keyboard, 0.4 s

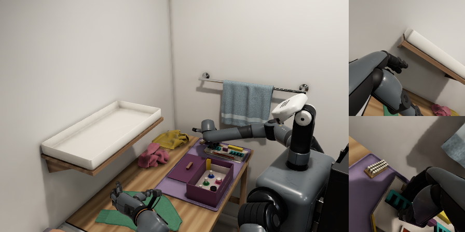R 202 944 1521, 5 100 4, 52 -6 85, 24, tips 16 27 123, 25 67 125, 6 67 124, -13 41 61. L -167 663 799, 9 28 95, 99 10 -12, 96, tips 17 13 122, 29 -106 123, 6 -107 125, -18 -107 121. Base. Camera 974, -2 43 90, 100 4 0

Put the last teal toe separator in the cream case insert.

R> d2 f1 w1 k1 j2 x15
